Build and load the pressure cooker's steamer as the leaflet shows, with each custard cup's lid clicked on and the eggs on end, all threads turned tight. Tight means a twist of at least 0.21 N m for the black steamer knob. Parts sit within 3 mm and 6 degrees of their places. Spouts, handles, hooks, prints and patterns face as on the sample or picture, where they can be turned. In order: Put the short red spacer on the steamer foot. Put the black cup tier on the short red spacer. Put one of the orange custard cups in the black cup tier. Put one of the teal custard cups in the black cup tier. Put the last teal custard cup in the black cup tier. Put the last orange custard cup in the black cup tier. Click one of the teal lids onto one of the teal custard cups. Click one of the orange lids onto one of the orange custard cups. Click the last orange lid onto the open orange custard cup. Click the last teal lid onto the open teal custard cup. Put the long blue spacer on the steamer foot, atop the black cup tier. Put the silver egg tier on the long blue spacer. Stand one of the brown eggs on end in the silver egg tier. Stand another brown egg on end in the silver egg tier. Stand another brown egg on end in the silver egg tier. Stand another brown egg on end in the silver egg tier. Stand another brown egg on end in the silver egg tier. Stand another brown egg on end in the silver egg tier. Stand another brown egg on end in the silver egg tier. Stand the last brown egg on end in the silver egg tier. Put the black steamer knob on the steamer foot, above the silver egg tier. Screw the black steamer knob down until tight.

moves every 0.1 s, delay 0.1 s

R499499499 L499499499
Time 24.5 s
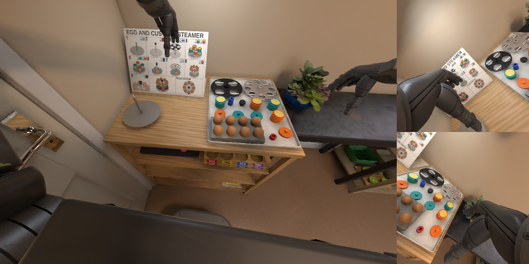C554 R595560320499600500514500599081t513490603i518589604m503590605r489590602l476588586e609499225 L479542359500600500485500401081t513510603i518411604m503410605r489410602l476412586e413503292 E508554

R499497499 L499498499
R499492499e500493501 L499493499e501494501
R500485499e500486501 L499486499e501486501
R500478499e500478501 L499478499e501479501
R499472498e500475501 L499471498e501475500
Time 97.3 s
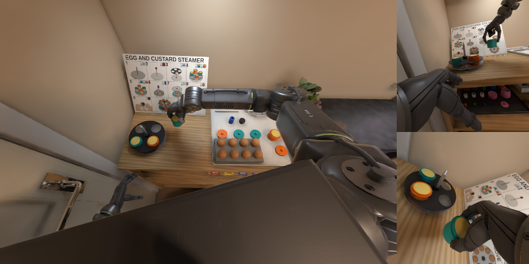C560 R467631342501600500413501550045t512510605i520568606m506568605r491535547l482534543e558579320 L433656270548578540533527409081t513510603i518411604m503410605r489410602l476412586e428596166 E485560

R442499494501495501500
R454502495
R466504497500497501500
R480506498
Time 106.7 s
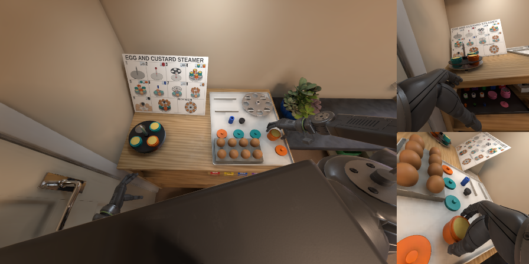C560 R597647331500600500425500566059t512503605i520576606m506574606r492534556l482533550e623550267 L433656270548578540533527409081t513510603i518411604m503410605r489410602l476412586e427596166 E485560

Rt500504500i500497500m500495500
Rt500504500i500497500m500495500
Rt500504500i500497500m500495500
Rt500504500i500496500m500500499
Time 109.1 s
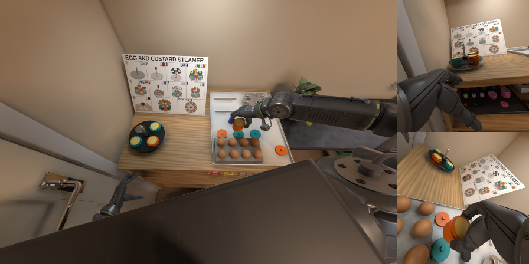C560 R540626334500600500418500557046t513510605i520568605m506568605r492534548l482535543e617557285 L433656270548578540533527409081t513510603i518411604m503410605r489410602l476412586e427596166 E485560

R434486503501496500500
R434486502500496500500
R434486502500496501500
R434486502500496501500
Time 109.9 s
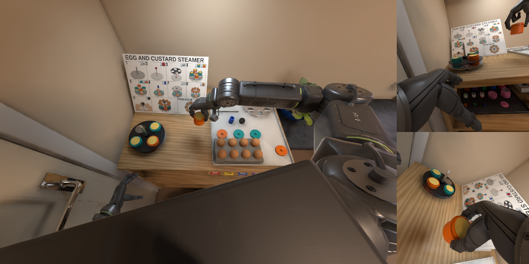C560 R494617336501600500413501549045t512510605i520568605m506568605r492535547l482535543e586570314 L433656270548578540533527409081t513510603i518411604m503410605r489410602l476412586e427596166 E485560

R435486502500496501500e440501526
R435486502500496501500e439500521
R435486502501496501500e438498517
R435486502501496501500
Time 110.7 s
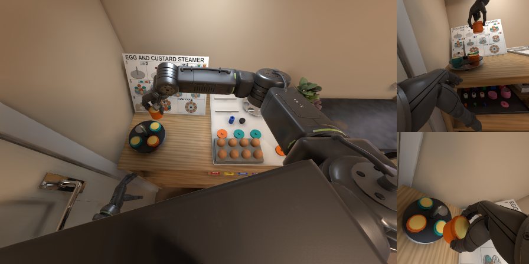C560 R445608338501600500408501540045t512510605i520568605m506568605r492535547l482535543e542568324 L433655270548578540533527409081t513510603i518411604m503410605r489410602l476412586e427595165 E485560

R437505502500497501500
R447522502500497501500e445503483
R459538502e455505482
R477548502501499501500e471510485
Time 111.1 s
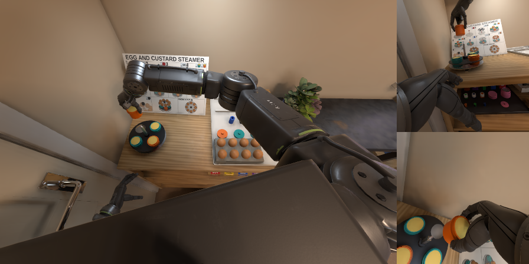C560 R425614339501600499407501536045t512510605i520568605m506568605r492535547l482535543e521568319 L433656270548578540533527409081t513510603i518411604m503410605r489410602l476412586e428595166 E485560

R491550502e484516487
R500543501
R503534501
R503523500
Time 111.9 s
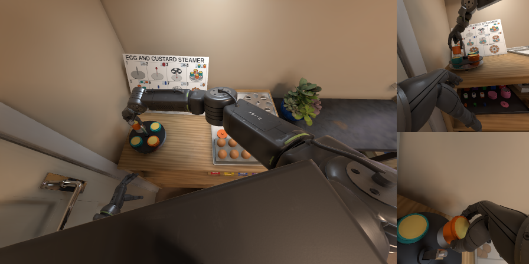C560 R423634340500600500407500536045t512510605i520568605m506568605r492535547l482535543e516576314 L433656270548578540533527409081t513510603i518411604m503410605r489410602l476412586e428596166 E485560

hold
hold
R500506501502500499500
R499513501504500498500
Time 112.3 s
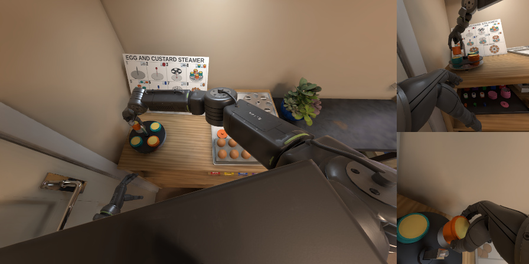C560 R423634340500600500407500536045t512510605i520568605m506568605r492535547l482535543e516576314 L433656270548578540533527409081t513510603i518411604m503410605r489410602l476412586e428596166 E485560

R499517501505500498500
R500516500
R502512499
R504510497t502512499m499493498r499501500
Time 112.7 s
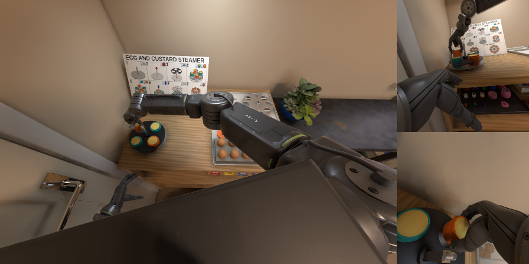C560 R422640340502600505407500536045t512510605i520568605m506568605r492535547l482535543e514578312 L433656270548578540533527409081t513510603i518411604m503410605r489410602l476412586e428596166 E485560

R504510497
R502511498
R501510500
R500509499t500509499i499496499m500495499
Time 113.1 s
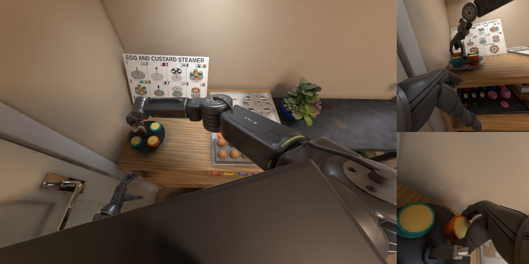C560 R423644340502600505407500536045t513509605i520568605m505567605r491536547l482535543e513580310 L433656270548578540533527409081t513510603i518411604m503410605r489410602l476412586e428596166 E485560

Rt500503500i500499500m500498500
Rt500499500i500501500m500501500
Rt500499500i500501500
Rt500499500i500502500m500502500
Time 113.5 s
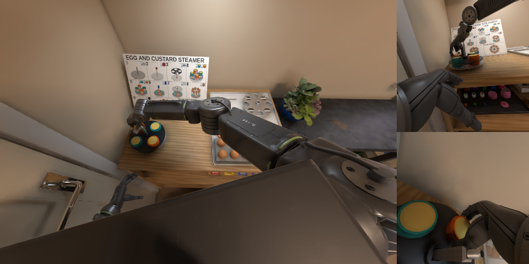C560 R423646340502600505407500536049t513507605i520569605m505569605r491536547l482535543e513581310 L433656270548578540533527409081t513510603i518411604m503410605r489410602l476412586e428596166 E485560

Rt500498500i500503500m500502500
Rt500495500i500506500m500506500r500499501l500500501
Rt500493500i500508500m500508500
Rr500499505l500498504
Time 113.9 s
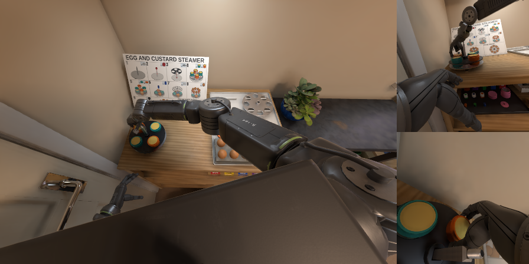C560 R423646340502600505407500536062t513502605i520577605m505576605r491535548l481535544e513581310 L433656270548578540533527409081t513510603i518411604m503410605r489410602l476412586e428596166 E485560

Rt499498500r500499504l500499503
Rl501499505
Rm501501500r500499503
Rl501499502
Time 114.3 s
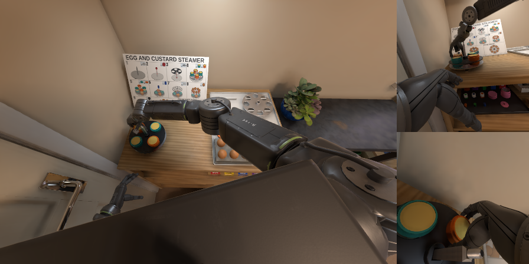C560 R423646340502600505407500536065t512501605i520578605m505578605r491534552l482533548e513581310 L433656270548578540533527409081t513510603i518411604m503410605r489410602l476412586e428596166 E485560

Rl500500501
Rr500500502l500500501
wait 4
R503499499
hold
hold
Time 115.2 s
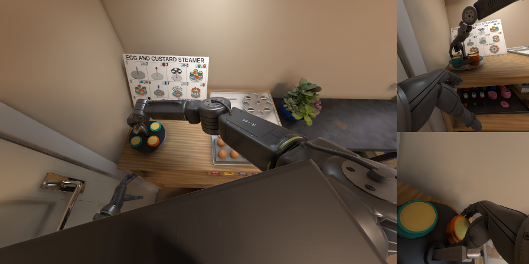C560 R423646340502600505407500536065t512501605i520578605m506578605r491533555l482533550e513581310 L433656270548578540533527409081t513510603i518411604m503410605r489410602l476412586e428596166 E485560

R502499499
hold
hold
R501491499
R502482499
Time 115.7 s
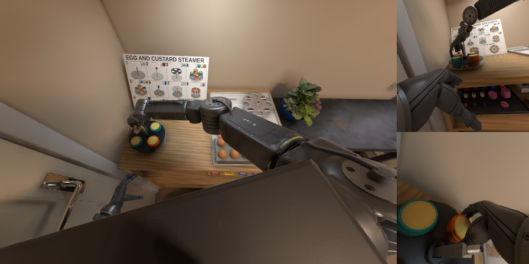C560 R423645340502600505407500536065t512501605i520578605m506578605r491533555l482533550e514581310 L433656270548578540533527409081t513510603i518411604m503410605r489410602l476412586e428596166 E485560

R504468499e510484514
R509459499e515479519
R519455499
R529457499
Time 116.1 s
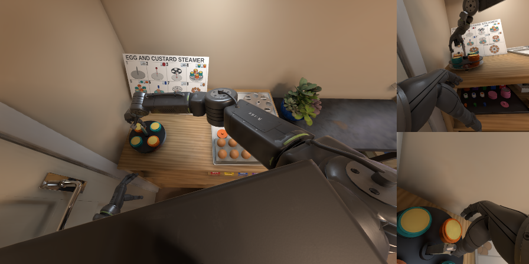C560 R426633340502600505407500536065t512501605i520578605m506578605r491533555l482533550e519574316 L433656270548578540533527409081t513510603i518411604m503410605r489410602l476412586e428595166 E485560

R534464499
R534472498
R529480498
R522486498
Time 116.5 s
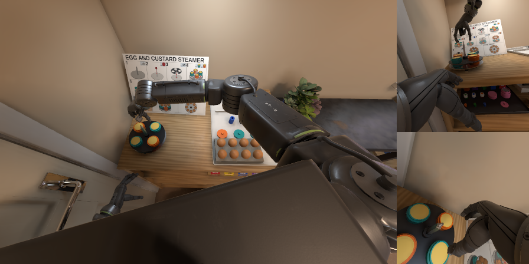C560 R436622339502600505407500536065t512501605i520578605m506578605r491533555l482533550e532570322 L433656270548578540533527409081t513510603i518411604m503410605r489410602l476412586e427595166 E485560

R515490499
R510494499
R506496499
hold
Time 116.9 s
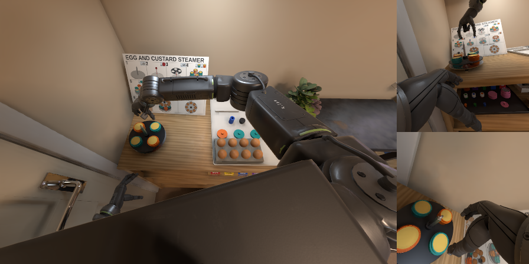C560 R440619339502600505407500536065t512501605i520578605m506578605r491533555l482533550e536569323 L433656270548578540533527409081t513510603i518411604m503410605r489410602l476412586e428595166 E485560

hold
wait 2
Rt500499500i499502500m499495500
Rt500495500i496505500m498479493
Rt500492499i494508499m499466478
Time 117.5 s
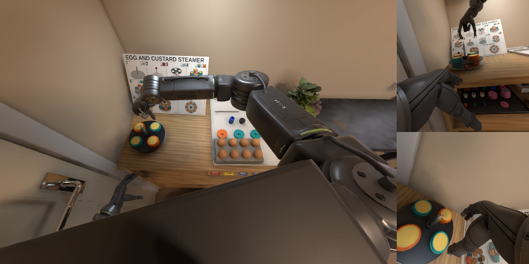C560 R441619339502600505407500536064t512499605i519581605m504570604r491533555l482533550e536569323 L433656270548578540533527409081t513510603i518411604m503410605r489410602l476412586e428595166 E485560

Rt500491499i494508499m500467466
Rt500493499i498505499m500481468
Ri498502499
Rm501498494
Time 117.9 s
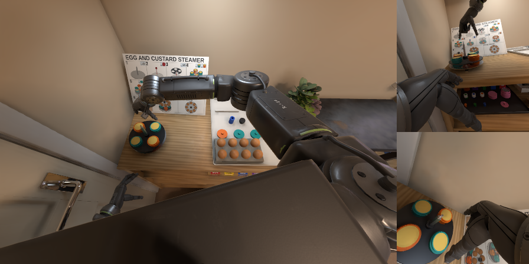C560 R441619339502600505407500536060t512489603i514588604m505537565r491533555l482533550e536569323 L433656270548578540533527409081t513510603i518411604m503410605r489410602l476412586e428595166 E485560

Rm501500496
R502498499t500501500i499501499
R506493499m500500498
R512487499t500507501i500497500
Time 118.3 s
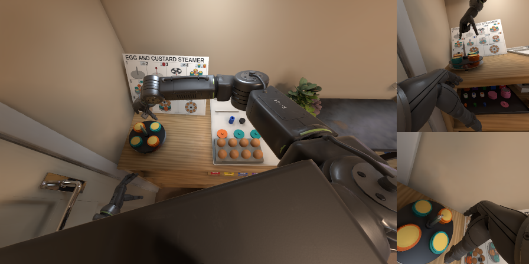C560 R441619339502600505407500536058t513490603i513585605m505537562r491533555l482533550e537569323 L433656270548578540533527409081t513510603i518411604m503410605r489410602l476412586e428595166 E485560

R528490499t500512501i500492500
R545497498t500515501i500490500e544497504
R557506498499500500500t500513500e554499502
R563511497t500512500i500492499
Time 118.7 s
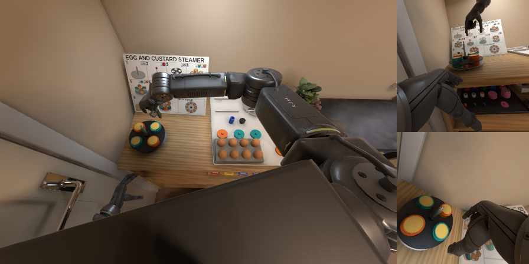C560 R454617339502600505407500536037t513506605i513574606m505537562r491533555l482533550e550568325 L433656270548578540533527409081t513510603i518411604m503410605r489410602l476412586e428596166 E485560

R564513497t500513500i500490500
R565513497t500510500i500489500
R565514497498500500500t500501500i500498500
R565514497t501506499i501493499m500500498r500501499l500500499
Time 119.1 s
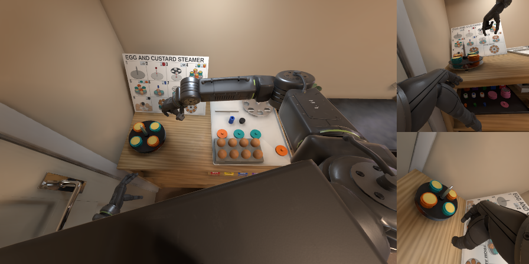C560 R475621338501600504407500536020t513517605i513564606m505537562r491533555l482533550e571568321 L433655270548578540533527409081t513510603i518411604m503410605r489410602l476412586e427595166 E485560

R564515496t500502500i500496500m500500501r500501500l501500500
R564514496i500496500m500500501e555492474
R564514496t500506499i500493499m500500499r500500499l500500499e551489472
R564514497499500500500t499500500i499500500m500501500r500500501l500500501
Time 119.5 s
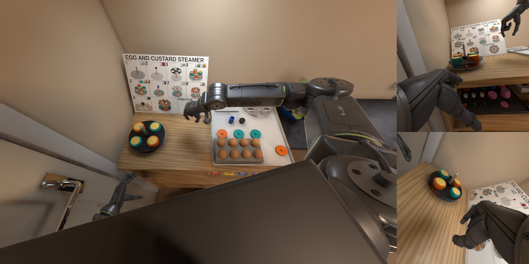C560 R498627337501600503407500536014t513520604i513558605m505536562r492534555l482533550e590567312 L433656270548578540533527409081t513510603i518411604m503410605r489410602l476412586e427595166 E485560

R564514497498500500500t500499500i500501500m500500501
R563513497m500500501r500500501l500500501
R563513497i500501500
R563514497499499500500
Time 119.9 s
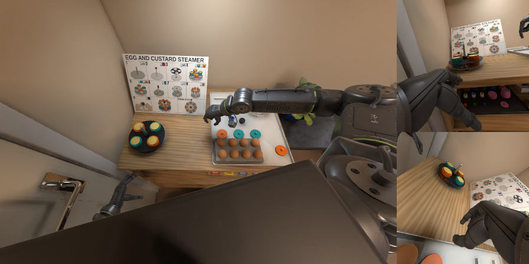C560 R520632336500600502407500536016t513520604i513559605m505537563r492534556l482533551e606563300 L433656270548578540533527409081t513510603i518411604m503410605r489410602l476412586e427595166 E485560

R563514497
R562514497499500500500
R557513498
R550513498
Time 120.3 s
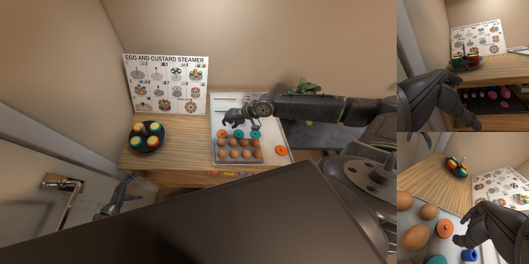C560 R541636336500600501407500536016t513520604i513559605m505537563r492534556l482533551e615558288 L433655270548578540533527409081t513510603i518411604m503410605r489410602l476412586e427595166 E485560

R539512498
R529512499
R517510499
R509508499
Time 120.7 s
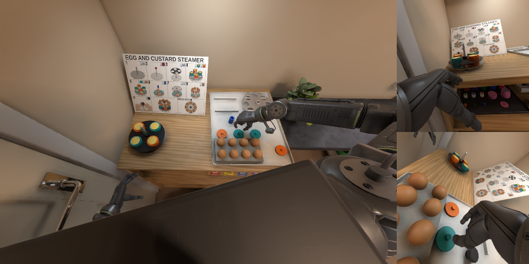C560 R553641335500600501407500536016t513520604i513559605m505537563r492534556l482533551e618557283 L433655270548578540533527409081t513510603i518411604m503410605r489410602l476412586e427595166 E485560

R503505499499500500500
hold
hold
hold
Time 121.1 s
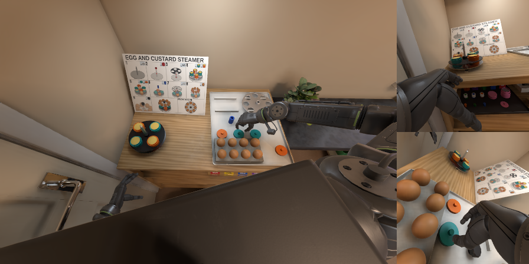C560 R554642335500600500407500536016t513520604i513559605m505537563r492534556l482533551e617557283 L433655270548578540533527409081t513510603i518411604m503410605r489410602l476412586e427595166 E485560

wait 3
R498499500
hold
hold
R499500499
hold
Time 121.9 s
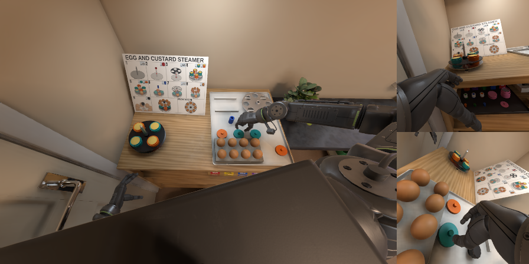C560 R553642335500600500407500536016t513520604i513559605m505537563r492534556l482533551e617558284 L433656270548578540533527409081t513510603i518411604m503410605r489410602l476412586e427595166 E485560

hold
R500508499
R501515499
R501520499
R501520499t500502500i500498500
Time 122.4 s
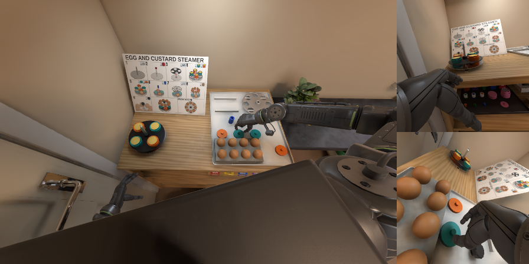C560 R554646335500600500407500536016t513520604i513559605m505537563r492534556l482533551e616559285 L433655270548578540533527409081t513510603i518411604m503410605r489410602l476412586e427595166 E485560

R500516499t500504500i500496500
R500511500t500504500i500496500
Rt500504500i500496500
Rt500503500i500496500
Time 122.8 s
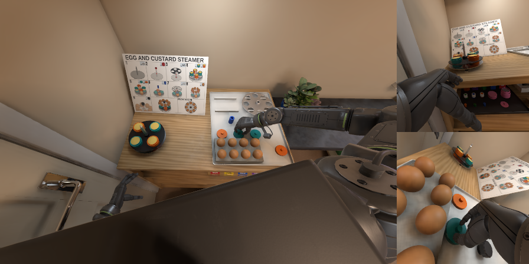C560 R554651335500600500407500536010t513524604i513555605m505537563r492534556l482533551e615561286 L433656270548578540533527409081t513510603i518411604m503410605r489410602l476412586e427595166 E485560

R500500499t500503500i500496500
Rt500503500i500495500
Rt500504500i501495500
Rt500504500i501495500
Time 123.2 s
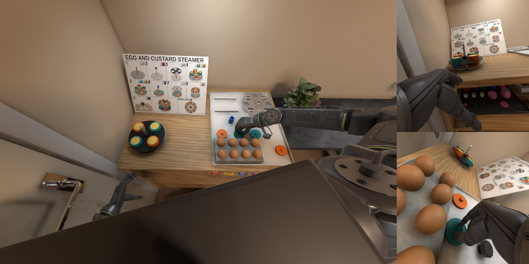C560 R554651335500600500407500536004t513527604i513551606m505537563r492534556l482533551e615561286 L433656270548578540533527409081t513510603i518411604m503410605r489410602l476412586e427595166 E485560

Rt500501500i501497499
R500498499t500505498i501493497m500500499r500500499l500500499
R499490499t500509497i501489496m500500497r500500497l501500498
R496480500t501512496i501489496
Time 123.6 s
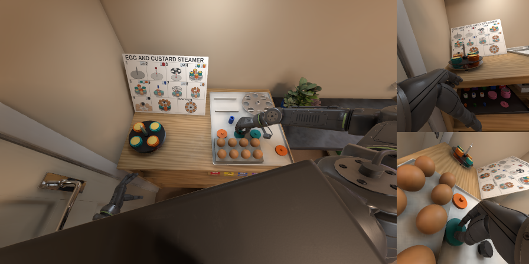C560 R554650335500600500407500536003t513527604i513549605m505537561r492534555l482533550e616561286 L433656270548578540533527409081t513510603i518411604m503410605r489410602l476412586e427595166 E485560

R486468501m500500497r500500498l501500498
R474461500500501500500m500500497r500500498l501500498
R459463501i502489496r500500498e495494511
R448470502500502500500m500500497r500500498l500500498
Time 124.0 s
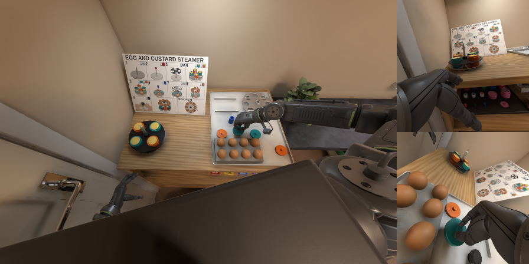C560 R544637336500600500407500537003t513528604i513549605m505537557r492534552l483533547e616558286 L433656270548578541533527409081t513510603i518411604m503410605r489410602l476412586e427596166 E485560

R440479503500503500500
R436486503500504500500m500500498r500500498l500500498
R435490503t502512496m500500498r500500498
R435491503501503500500
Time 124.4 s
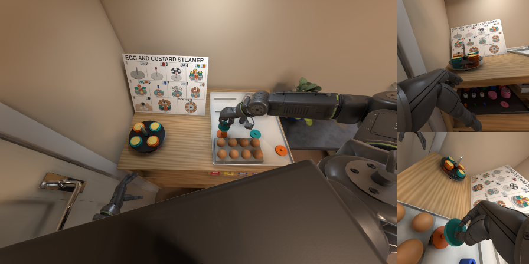C560 R522633337501600500408501540002t513528604i513549605m505537555r492534549l482533545e608562297 L433656270548578540533527409081t513510603i518411604m503410605r489410602l476412586e427595166 E485560

R435491502501503500500m500500498r500501498l500501498e461515537
R435492502501504501500e456514536
R434492502500504501500
R434492502500503501500
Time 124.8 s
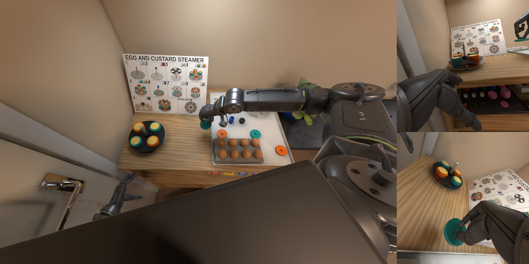C560 R499630338500600500410501544002t513528604i513549605m506537553r492535548l482534543e593567310 L433656270548578540533527409081t513510603i518411604m503410605r489410602l476412586e427595166 E485560

R435492502500503500500
R436492502501503500500m500501499r500501499l500501500
R436492502501503500500
R436491501501503501500
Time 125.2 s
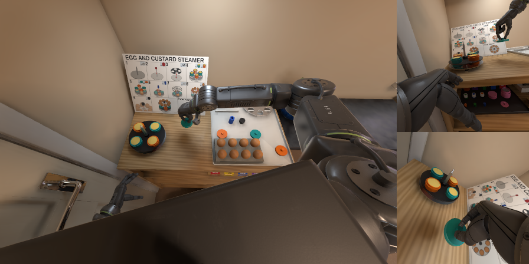C560 R476627339501600500412501547003t513528604i513549605m506538552r492535547l482535543e573571319 L433656270548578540533527409081t513510603i518411604m503410605r489410602l476412586e427595166 E485560

R436491501501503501500e439504513
R437492501500503501500e438500510
R441493502500503500500
R447496502
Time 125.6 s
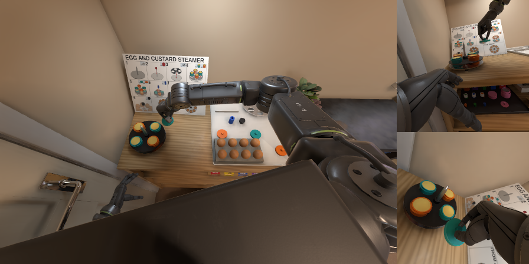C560 R457625340501600500413501550003t513528604i513549605m506538552r492535547l482535543e552572323 L433656270548578540533527409081t513510603i518411604m503410605r489410602l476412586e427595166 E485560

R458498501501502501500
R470501501
R482504500501501501500
R491505500
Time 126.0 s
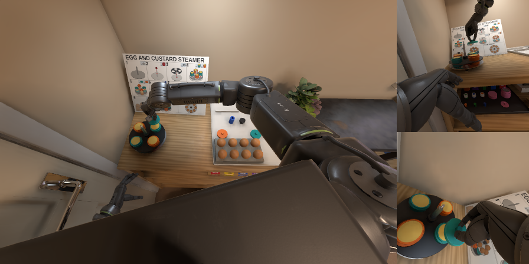C560 R444626340501600500414500551003t513528604i513549605m506538552r492535547l482535543e540573322 L433656270548578540533527409081t513510603i518411604m503410605r489410602l476412586e428595166 E485560

R497504500
hold
hold
hold
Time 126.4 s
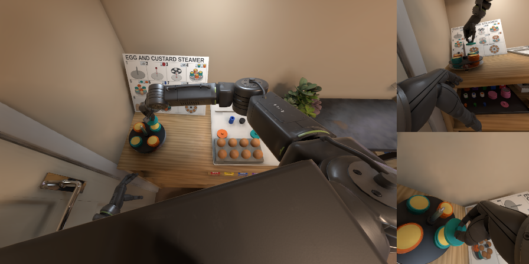C560 R443627340500600500414500551003t513528604i513549605m506538552r492535547l482535543e538574322 L433656270548578540533527409081t513510603i518411604m503410605r489410602l476412586e427595166 E485560

hold
hold
R502499499
R503499499
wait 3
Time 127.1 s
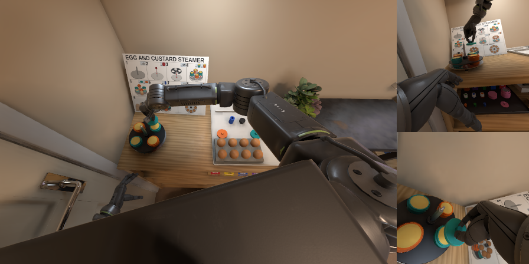C560 R444626340500600500414500551003t513528604i513549605m506538552r492535547l482535543e539574322 L433656270548578540533527409081t513510603i518411604m503410605r489410602l476412586e427595166 E485560

R501509499
R501518499
R500524499501500500500
R500524500
R500521499
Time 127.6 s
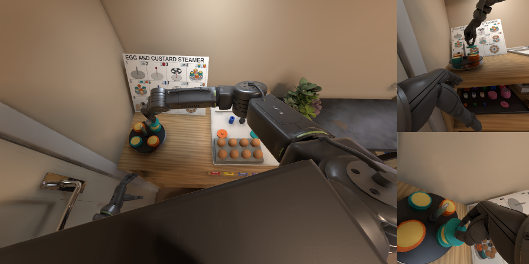C560 R444632340500600501414500551003t513528604i513549605m506538552r492535547l482535543e538578321 L433656270548578540533527409081t513510603i518411604m503410605r489410602l476412586e427595166 E485560

R501518499
R501516499
R501515499
R501512499t503512496i501490497r499501500
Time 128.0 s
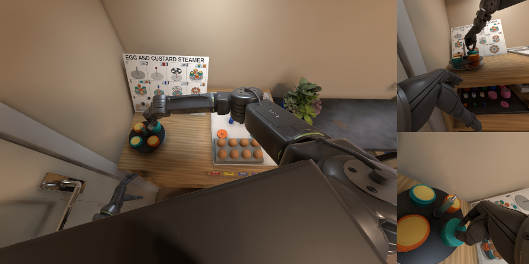C560 R443639340500600501414500551003t513528604i514549605m506538552r492535547l482535543e537581319 L433656270548578540533527409081t513510603i518411604m503410605r489410602l476412586e427595166 E485560

R502512499
R502513500
Rt501511497i502489496
hold
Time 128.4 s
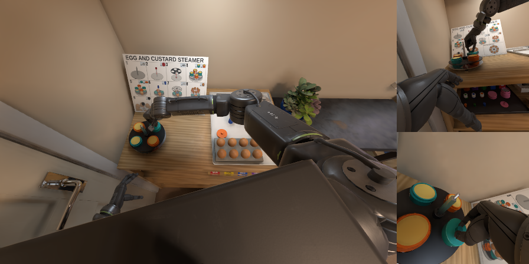C560 R443640341499600502414498551003t513528604i513549605m506538552r491536547l482535543e536581320 L433656270548578541533527410081t513510603i518411604m503410605r489410602l476412586e427596167 E485560

R502511500e499500500
R502507500
R502502500
R502497500
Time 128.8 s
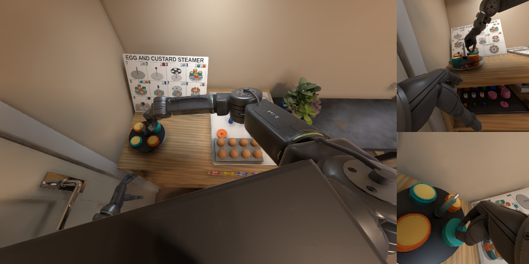C560 R443639341500600501414499551003t513528604i513549605m506538552r491536547l482535543e536580320 L433656270548578541533527410081t513510603i518411604m503410605r489410602l476412586e427596166 E485560

R501493500
R501491499
R501491499
R502494498
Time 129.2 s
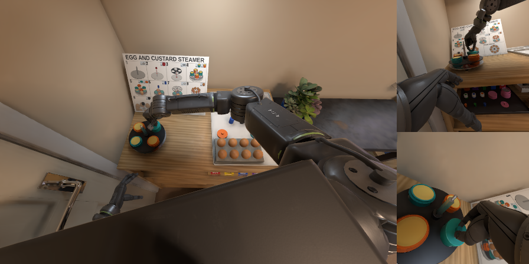C560 R443637340500600501414500551003t513528604i513549605m506538552r491536547l482535543e537579320 L433655270548578540533527409081t513510603i518411604m503410605r489410602l476412586e427595166 E485560

hold
hold
hold
R501502499
R501505499
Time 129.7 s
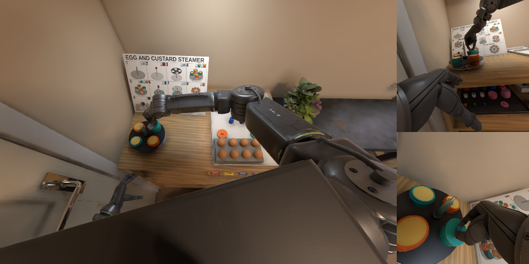C560 R444637340500600501414500551003t513528604i513549605m506538552r491536547l482535543e537579320 L433656270548578540533527409081t513510603i518411604m503410605r489410602l476412586e427595165 E485560

R501506499
R502505499t501508497i501491497
Rt500503499i500497499
Rt500499500i500501500
